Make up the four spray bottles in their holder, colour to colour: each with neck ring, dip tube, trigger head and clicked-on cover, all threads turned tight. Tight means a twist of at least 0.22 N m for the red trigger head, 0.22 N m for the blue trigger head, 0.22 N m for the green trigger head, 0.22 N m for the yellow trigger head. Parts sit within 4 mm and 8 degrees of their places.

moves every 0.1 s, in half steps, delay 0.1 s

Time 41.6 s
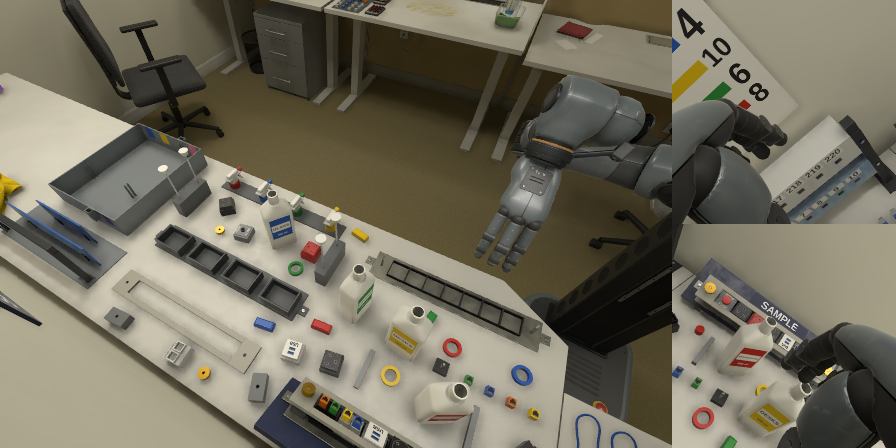C553 R577618334499600500446499416096t517487622i529606624m506607625r482607621e622630413 L634595227500600500553501584096t517513622i529394623m506393625r482393621e733573241

hold
R510500501
R524500503
R542498504
R558498505
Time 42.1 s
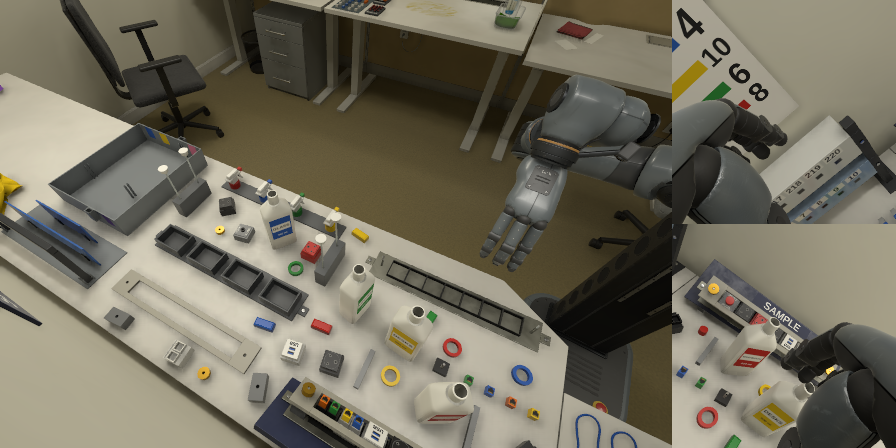C553 R581618334499600500446499416096t517487622i529606623m506607625r482607621e623631413 L634595226500600500553501585096t517513622i529394623m506393625r482393621e733573241

R558498505
R544500503e513506509
R526500502e511496511
R510500501e506494508
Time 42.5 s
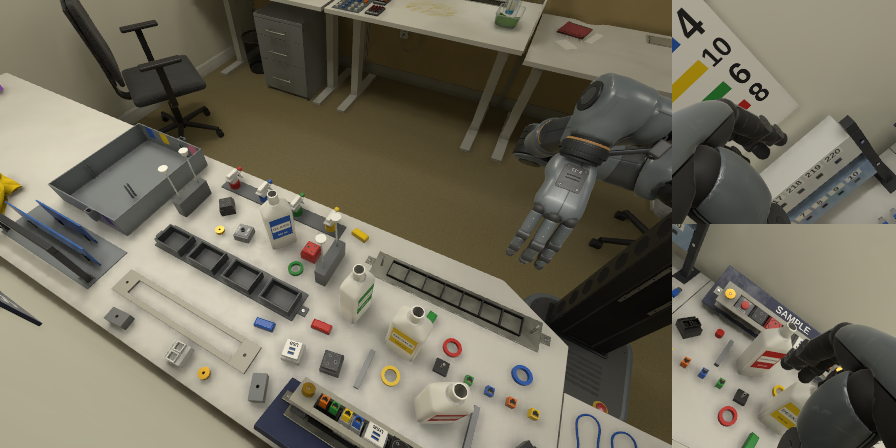C553 R592618335499600500446499416096t517487622i529606623m506607625r482607621e625634415 L634595227500600500553501584096t517513622i529394623m506393625r482393621e733573241

hold
hold
hold
B500500502
B500500507
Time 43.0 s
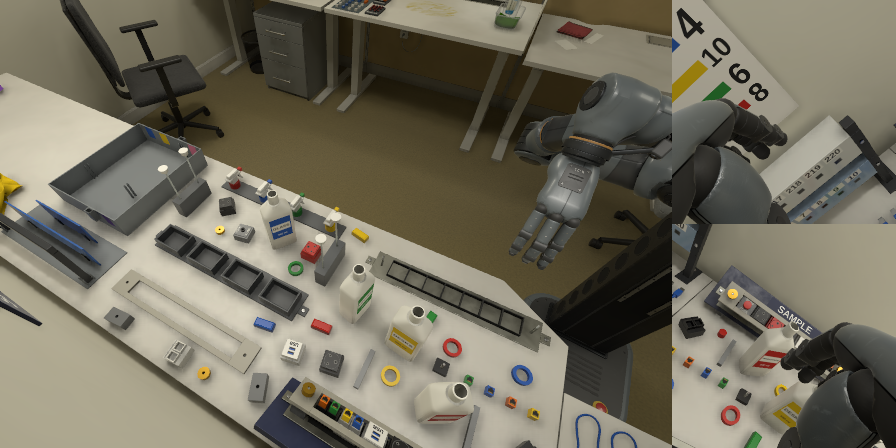C553 R592618335499600500446499416096t517487622i529606623m506607625r482607621e626633416 L634595227500600500553501584096t517513622i529394623m506393625r482393621e733573241

B500500515
B500500524
R502500496 L504500498 B500500532
B500500538
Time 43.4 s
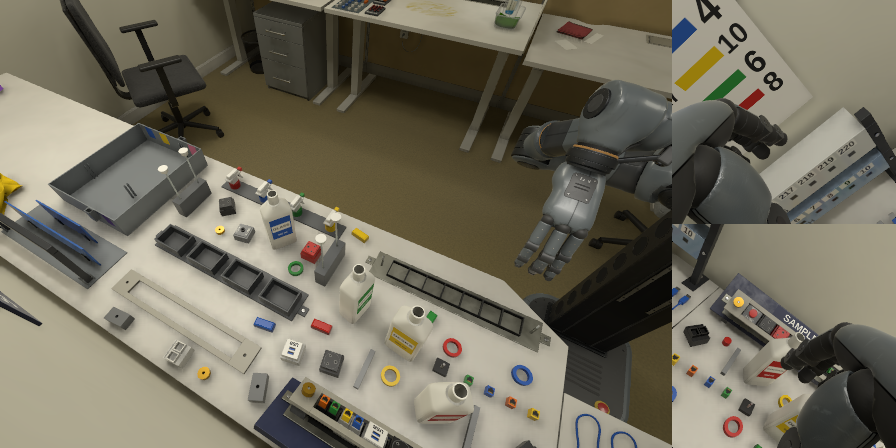C553 R593618329499600500451499413096t517487622i529606623m506607625r482607621e624633412 L640595222500600499549501587096t517513622i529394623m506393625r482393621e737573242

B500500544
B500500550
B500500556
R502498498 L502500498 B500500561
